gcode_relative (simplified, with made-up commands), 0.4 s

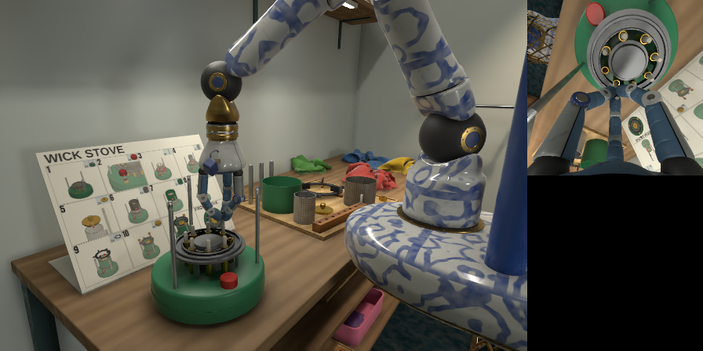R 393 289 156, 0 0 -100, 100 5 0, 3, tips 0 -7 147, 9 5 146, -9 6 146. Base. Camera -51 717 394, 60 -76 -25, -78 -63 1

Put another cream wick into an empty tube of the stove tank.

G91 G1 X0.2 Y0.3 Z-20.8 A0.0 B0.0 C0.0 S0.0
